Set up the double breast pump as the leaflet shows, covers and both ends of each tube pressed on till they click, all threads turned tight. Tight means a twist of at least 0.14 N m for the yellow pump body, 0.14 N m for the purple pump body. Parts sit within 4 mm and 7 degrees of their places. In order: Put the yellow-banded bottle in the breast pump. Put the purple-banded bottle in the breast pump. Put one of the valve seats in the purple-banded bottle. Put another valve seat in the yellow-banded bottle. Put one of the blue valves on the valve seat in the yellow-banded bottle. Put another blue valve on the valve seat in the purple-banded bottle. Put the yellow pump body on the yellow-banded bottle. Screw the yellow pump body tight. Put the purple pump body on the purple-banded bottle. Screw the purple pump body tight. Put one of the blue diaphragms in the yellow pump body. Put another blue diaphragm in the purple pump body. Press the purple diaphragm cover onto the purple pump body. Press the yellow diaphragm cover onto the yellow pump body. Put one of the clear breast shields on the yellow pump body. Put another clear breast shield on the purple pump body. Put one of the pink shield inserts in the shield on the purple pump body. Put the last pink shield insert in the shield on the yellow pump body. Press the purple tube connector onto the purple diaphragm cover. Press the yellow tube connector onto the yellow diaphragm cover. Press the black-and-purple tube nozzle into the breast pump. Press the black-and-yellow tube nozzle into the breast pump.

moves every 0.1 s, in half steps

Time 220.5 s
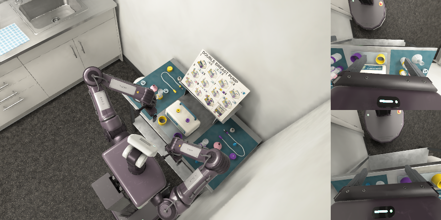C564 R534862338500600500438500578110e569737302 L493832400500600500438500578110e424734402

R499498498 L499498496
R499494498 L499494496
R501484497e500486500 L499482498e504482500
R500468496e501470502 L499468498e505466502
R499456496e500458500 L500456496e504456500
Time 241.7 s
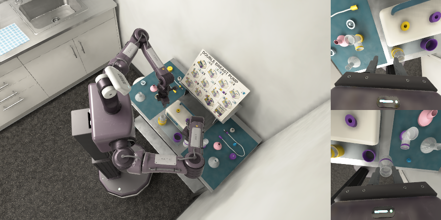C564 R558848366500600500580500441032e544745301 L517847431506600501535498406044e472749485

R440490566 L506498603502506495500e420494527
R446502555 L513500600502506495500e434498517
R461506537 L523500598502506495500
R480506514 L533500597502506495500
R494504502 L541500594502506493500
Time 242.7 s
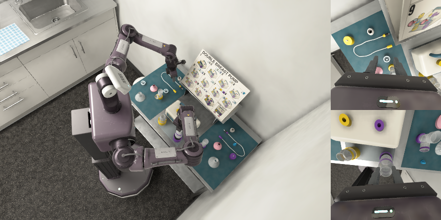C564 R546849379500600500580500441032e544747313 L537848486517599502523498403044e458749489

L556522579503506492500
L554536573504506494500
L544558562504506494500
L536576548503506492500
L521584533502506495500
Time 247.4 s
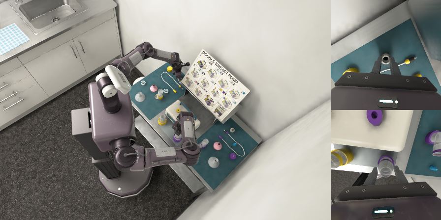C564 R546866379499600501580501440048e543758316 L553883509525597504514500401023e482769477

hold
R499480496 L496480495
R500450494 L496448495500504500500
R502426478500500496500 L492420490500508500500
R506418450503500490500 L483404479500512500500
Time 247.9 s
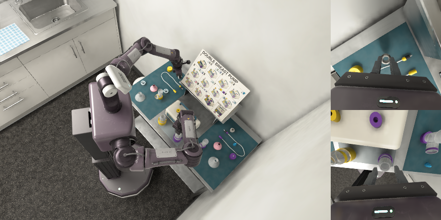C564 R547857377501600501580500441048e544752311 L553874508526597503511500401023e477761481

R512422427503500490500 L472402461501516502500
R515430412503500490500 L463410444501516502500e450446526
R519452405500500489500 L456428431499516503500
R518478398500500489500e479476407 L450448421499516503500
R518504398503500490500e473492408 L447464413499514503500
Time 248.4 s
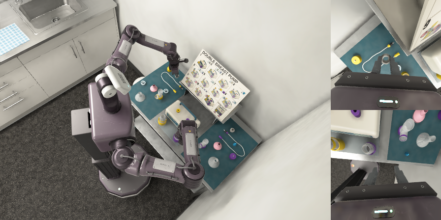C564 R552842354512599503580492440048e541740285 L543852493525597500496501400023e459748489

R519528400503500490500e469506415 L447476407500514500500
R516536408500500489500 L453482402500516500500
R512530420501500491500 L462484397499516503500
R509518445500500496500 L474482394499516503500
R505508474 L484484393500516500500
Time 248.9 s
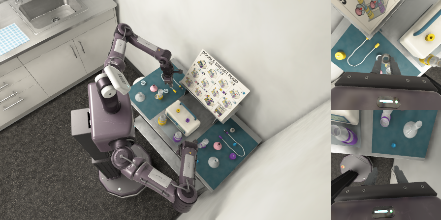C564 R556849331519598504579487440048e533743265 L532847465524597496482501402023e451748490

L493486393500514500500
L499486393498514501500
L505486393498516501500e571488485
L510486393500516500500
L516486393500516500500
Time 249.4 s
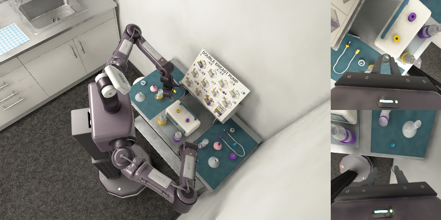C564 R556849331519598504579487440048e533743265 L533843436523597493467501405023e466746487

L518486392500516500500
L521488393499514498500
L521490393497514499500e591492447
L521492395497516499500
L523494394499516498500
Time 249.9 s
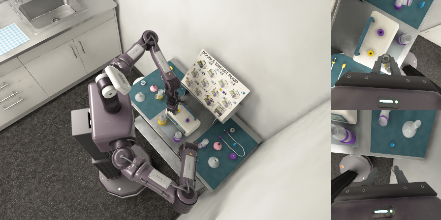C564 R556849331519598504579487440048e533743265 L538840409522597489455500411023e491744474

L521504395499516498500
L522514397499516498500
L517530412499514498500
L511546435499512498500
L505546464499508498500
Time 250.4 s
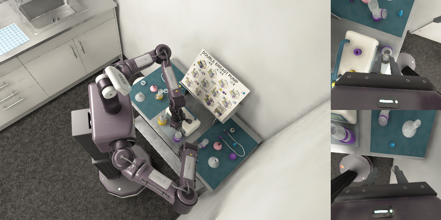C564 R556849330519598504579487440048e533743265 L545847380521597486442501419023e508750455

L501526487499504498500
L498510501
hold
L496500501
hold
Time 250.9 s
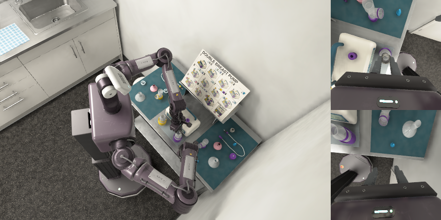C564 R556849331519598504579487440048e533743265 L546851379521597485440501420023e509753453

hold
hold
hold
hold
L496498501500502500500
R497498503
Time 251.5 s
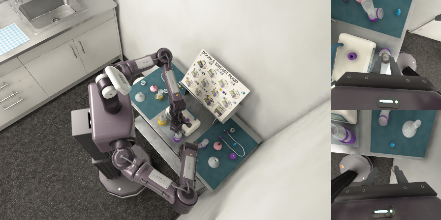C564 R556849331519598504579487440048e533743265 L545851379521597485440501420023e509753453

R496498506
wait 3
L498498501
hold
hold
R498498501
hold
L498500505e501494502
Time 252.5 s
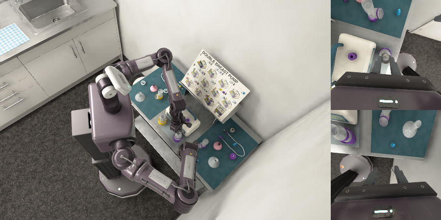C564 R556849331519598504579487440048e533743265 L546851379521597485440501420023e509753453

hold
hold
hold
L500506504
L502512506
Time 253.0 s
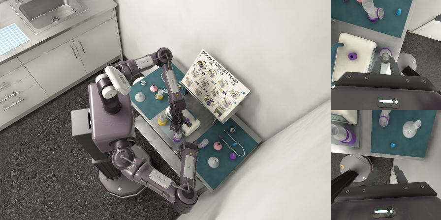C564 R556849331519598504579487440048e533743265 L546851379521597485440501420023e509752453

L501514504
L499514503
L496514501
L496514501
L496514501
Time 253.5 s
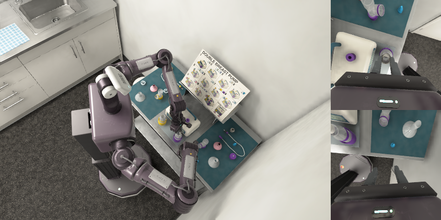C564 R556849331519598504579487440048e533743265 L546856380521597485440501420023e509755453

L498512501
L498514501
L498520501
L496524501
L493528503
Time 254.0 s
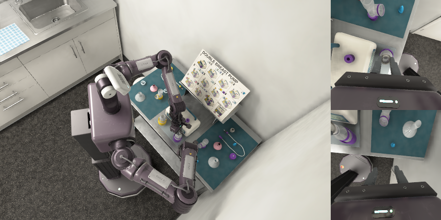C564 R556849331519598504579487440048e533743265 L547858379523596485440502420023e510756452

L493536503500500504500
L493542505500500506500
L493546505
L493548505
L493548503499500509500
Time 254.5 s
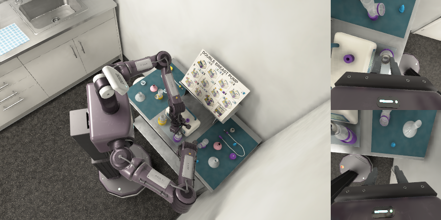C564 R555849331519598504579487440048e533743266 L547859379523596486440503420023e510757451

L493546503
L491538504498500507500
L491528505496500506500
L491522505
L491520504
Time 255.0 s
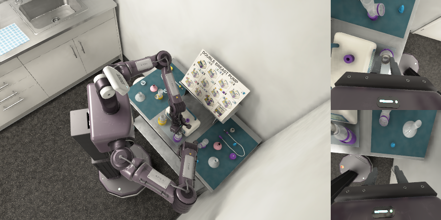C564 R556849331519598504579487440048e533743266 L547859379522596485440502420023e510757452

L491520504
hold
hold
L491504504
L491486504
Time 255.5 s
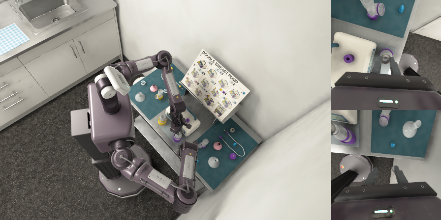C564 R556849331519598504579487440048e533743265 L547858379522596485440502420023e510756452

L497472503
L498464501
R494498500501500497500 L494470500
L494480500
R496500500500500500500
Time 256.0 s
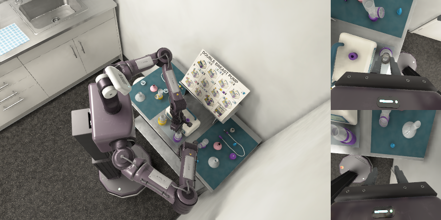C564 R556849331520598505579487440048e532743265 L546851380520597485440500420023e509753454

hold
hold
hold
hold
R496498501
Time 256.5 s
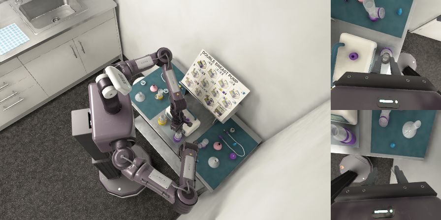C564 R556849331520598505579487440048e533743265 L546851380520597485440500420023e509752454

hold
L499506498492500501500
L500512496486500501500
L497516499490500502500
L496518501
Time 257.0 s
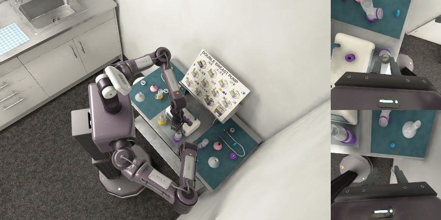C564 R556849331520598505579487440048e533743265 L546854379519596479440494420023e507755456

L498516501
L497514499
L497514499
L496514501e504500494
L496514501e504502494
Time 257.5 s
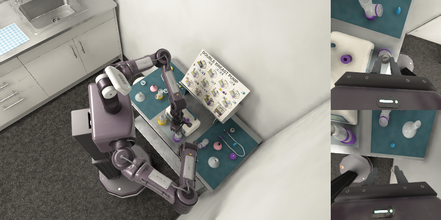C564 R556849331520598505579487440048e533743265 L546858379519596479440494420023e508757455

L498516501
L498516501
L498514501
L496516501
L496520501
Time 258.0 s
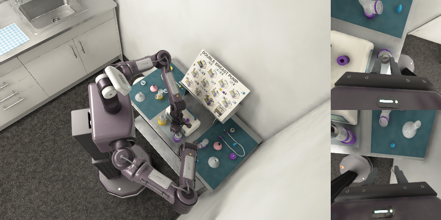C564 R556849331520598505579487440048e533743265 L546862379519596479440494420023e508759454

L497524503501500502500
L497526503
L494526502
L494524502
L494516502
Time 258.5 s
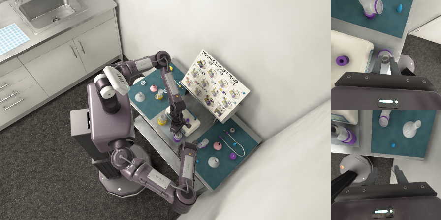C564 R556849331520598505579487440048e533743265 L547862379520596479440495420023e508759454

L494506502
L494500502
L494498502500500500500
L494498502
hold
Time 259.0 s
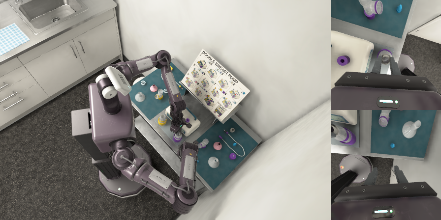C564 R556849331520598505579487440048e533743265 L547861379520596479440495421023e508759455

hold
hold
L498500501500500500516
hold
hold
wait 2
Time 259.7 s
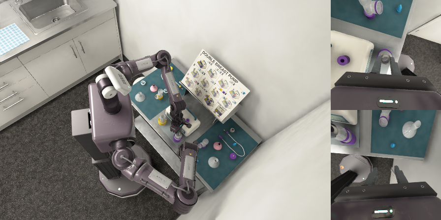C564 R556849331520598505579487440048e533743265 L547861379520596479440495421031e508759455

L496500501
R499496503 L498494501
R504482505507498497500 L498472501
R509468507518496495496 L495448504
R518458508526496494500 L481430512
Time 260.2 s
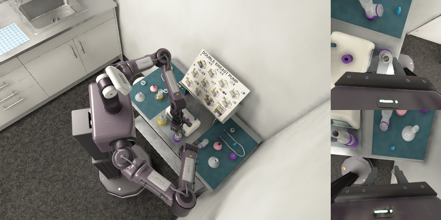C564 R558846332521597511580489441048e529742260 L546856379520596479440495420039e507756456

R528452511529494493500 L464430523
R534450515531494492500 L445460541
R537454518532494494500 L432496557
R541454518532494494500 L428512562e446498560
R543454517531494492500 L431512559e443498552
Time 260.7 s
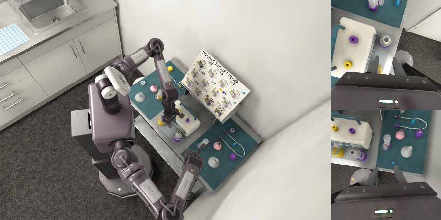C564 R568833336525588540583502444044e517744247 L531848391520596479440495420039e496750470

R540456514531494492500 L440508549e446500543
R539458513529494493500 L450506537
R534466510526496494500 L470502518
R527474509520498496500 L490500506
R515484505512498498500
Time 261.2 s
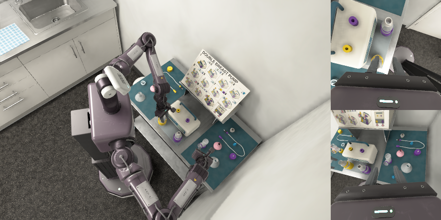C564 R578823339527573562586511449044e512745243 L521849399520596479440495421039e485750478

hold
hold
hold
hold
hold
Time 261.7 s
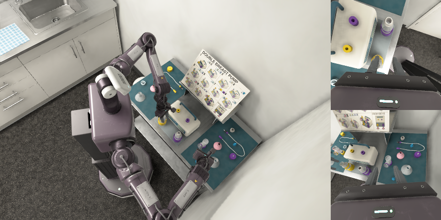C564 R579822340527572564586511450044e511746243 L521849399520596479440495420039e486750478

B500500502
B500499509
B500497518
B500495527
B501493536
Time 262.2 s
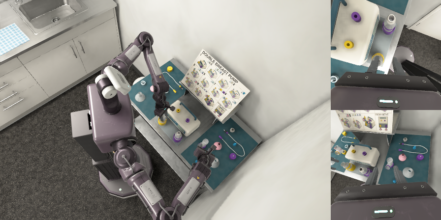C564 R580822344525572565588511453044e517746245 L520849401520596480443495418039e480750479

B501492544
B501491552
B501490558
B501489564
B501488569
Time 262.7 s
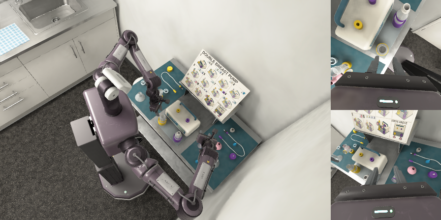C564 R581822367512572568595511471044e540746259 L511849411524596484460495409039e455750480

B501488574
B501487577
B501486579
B502486579
B502487579
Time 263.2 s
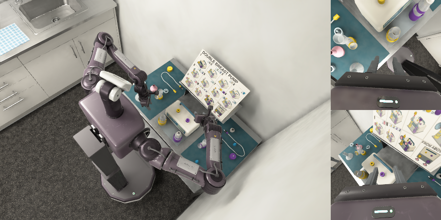C564 R575822401492572569599511500044e568746286 L495849423528596492488495401039e421750472

B502487577
B501487575
B501488571
B501489566
B501489561
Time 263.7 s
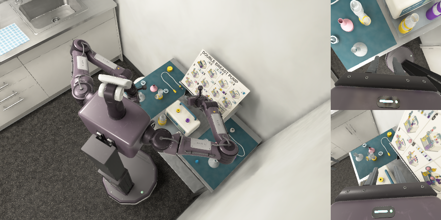C564 R557822433471572563594511531044e585746318 L475849430529596501519495402039e392750455

B501490555
B501492547
B500494539
B500495531
R497498497 B500496522
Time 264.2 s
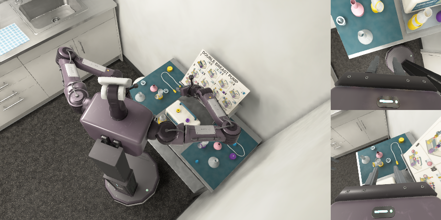C564 R545822447461572557588511546044e591746340 L464849430528596505535495406039e377750441

B500498513
hold
hold
B500500500
R497504499 L497504499
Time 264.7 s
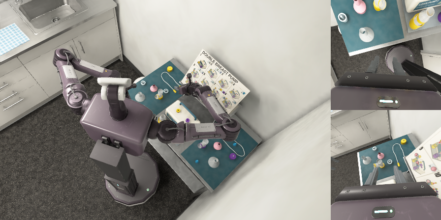C564 R542822450459572556587511549044e591746343 L461849430528596506538495408039e375750439

R497516499e500518506 L497516499e503518501
R497530499e500534504 L499532498e501534502
R499542496e500542504 L499544498e503544501
R499546498e499540509 L499548498e503546501
R499542498e499536509 L497540499e503538501
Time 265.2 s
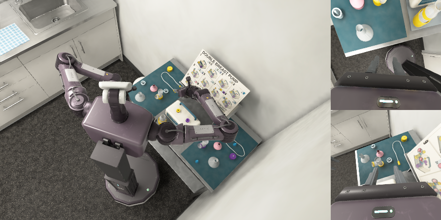C564 R542832450459572556587511549044e591754343 L461859430528596506538495408039e375760439

R497536499e500538506 L497536499e501536502
R497538497e500544504 L499540496e501542502
R497540497e500544504 L499540496e500544500
R497534499e500536506 L499536498e501538502
R499534498e500536506 L497536499e501536502
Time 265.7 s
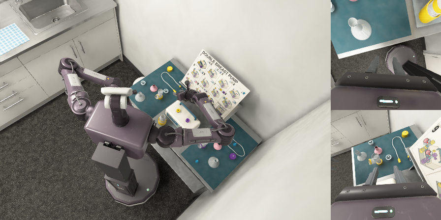C564 R541843450459572556587511549044e591765343 L461870430528596506538495408039e375770439

R499534498e500538504 L497536499e500538500
R499528496e499536503 L497528499e500534500
R497514499e499524503 L499514498e500522500
R497502499 Le500510500
hold
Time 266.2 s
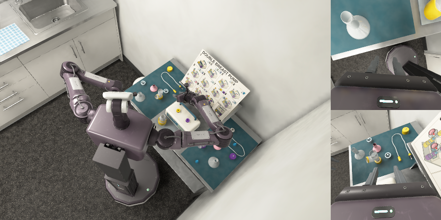C564 R542849450459572556586511549044e591773343 L461876430528596506538495408039e375778439

hold
hold
R499494498498502501500 L497500499
R500468496490514508500
R502438493482528515500
